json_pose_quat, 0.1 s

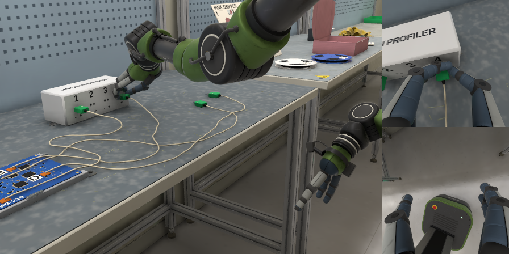R 432 -37 682, 21 34 -92, 33 -91 -26, 126, tips 0 -75 146, 12 74 147, -12 74 147. L 882 276 912, 68 32 -66, 22 -95 -24, 5, tips 0 12 143, 12 4 139, -12 -24 147. Camera -178 629 1190, 83 -44 -33, -48 -88 -3
{"right": {"position": [0.432, -0.037, 0.682], "rotation": [0.154, -0.968, -0.149, -0.130], "gripper": 0.126, "thumb": [0.000, -0.075, 0.146], "index": [0.012, 0.074, 0.147], "middle": [-0.012, 0.074, 0.147]}, "left": {"position": [0.882, 0.276, 0.912], "rotation": [0.154, -0.909, -0.055, -0.384], "gripper": 0.005, "thumb": [0.000, 0.012, 0.143], "index": [0.012, 0.004, 0.139], "middle": [-0.012, -0.024, 0.147]}}

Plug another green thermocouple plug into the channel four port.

{"left": {"position": [0.879, 0.276, 0.913], "rotation": [0.153, -0.908, -0.054, -0.386], "gripper": 0.010, "thumb": [0.000, 0.015, 0.143], "index": [0.012, 0.001, 0.139], "middle": [-0.012, -0.025, 0.147]}}
